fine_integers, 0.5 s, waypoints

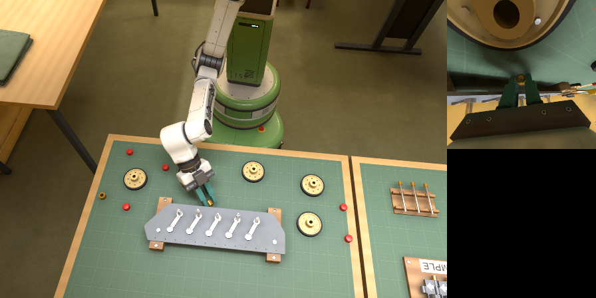R 807 4 21, 45 49 -74, -74 68 0, 19. Base. Camera 1162 107 949, -50 -9 -86, -20 98 1
80704,387,2119,-9849,22376,3760,1901,0,0,0

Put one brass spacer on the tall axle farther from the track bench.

79884,-831,11305,-17286,22138,3419,0,-4,2,1
